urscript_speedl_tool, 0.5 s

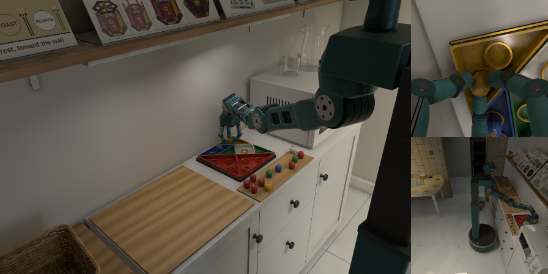R 82 728 1341, -1 99 14, 6 14 -99, 20, tips 0 -18 153, 16 9 152, -16 9 153. Base. Camera 1568, -2 47 88, 100 4 0

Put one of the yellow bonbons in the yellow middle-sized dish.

speedl(in_tool([-0.001, 0.001, 0.007, 0.00, 0.00, 0.00]), a=5)
rq_move(245)
set_thumb([0.000, -0.014, 0.005])
set_index([0.015, 0.008, 0.008])
set_middle([-0.018, 0.012, 0.010])
set_base([0.000, 0.000, 0.000])
